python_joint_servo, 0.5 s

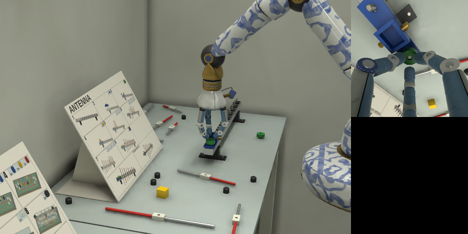R joints 10 35 -1 100 0 46 -126, 527 -86 105, -1 0 -100, -42 91 0, 17, tips 0 -16 147, 14 8 147, -14 9 147. Torso joints 593. Base. Camera 198 1488 713, 26 -91 -33, -96 -28 2
arm.servo_j([0.172, 0.608, -0.012, 1.747, 0.006, 0.797, -2.194])
arm.gripper.move(0.017)
arm.move_thumb(0.000, -0.016, 0.147)
arm.move_index(0.014, 0.008, 0.147)
arm.move_middle(-0.014, 0.009, 0.147)
torso.move(0.593)
base.move(0.000, 0.000, 0.000)

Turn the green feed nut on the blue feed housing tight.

arm.servo_j([0.166, 0.640, -0.017, 1.748, 0.008, 0.765, -2.260])
arm.move_middle(-0.015, 0.008, 0.147)
